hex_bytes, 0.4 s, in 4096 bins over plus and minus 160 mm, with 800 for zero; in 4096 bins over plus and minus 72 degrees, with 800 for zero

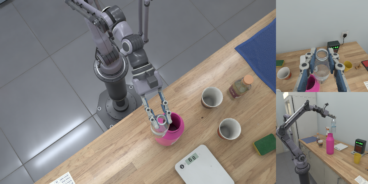R 60 931 181, 35 41 -84, -92 0 -39, 27. Camera 2341, -1 96 28, 100 1 0

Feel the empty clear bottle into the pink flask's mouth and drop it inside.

75B54C7F98B87FC7ABC69
